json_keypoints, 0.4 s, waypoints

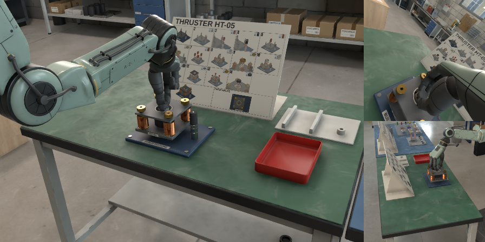R 604 152 111, 0 0 -100, 75 67 0, 19, tips 19 37 148, 31 74 150, 8 77 150, -13 49 71. Base. Camera -22 -589 565, 60 64 -47, 71 -71 -5
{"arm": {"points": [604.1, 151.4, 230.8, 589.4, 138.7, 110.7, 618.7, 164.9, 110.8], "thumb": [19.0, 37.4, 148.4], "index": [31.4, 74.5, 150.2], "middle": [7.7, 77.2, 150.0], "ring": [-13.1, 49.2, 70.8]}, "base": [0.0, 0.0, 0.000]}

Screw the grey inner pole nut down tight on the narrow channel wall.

{"arm": {"points": [603.3, 152.9, 230.6, 591.8, 149.4, 110.6, 615.3, 155.7, 110.7], "thumb": [21.3, 53.0, 144.1], "index": [29.7, 66.0, 147.8], "middle": [8.0, 67.3, 146.7], "ring": [-13.6, 50.5, 67.8]}, "base": [-0.1, 0.0, 0.000]}
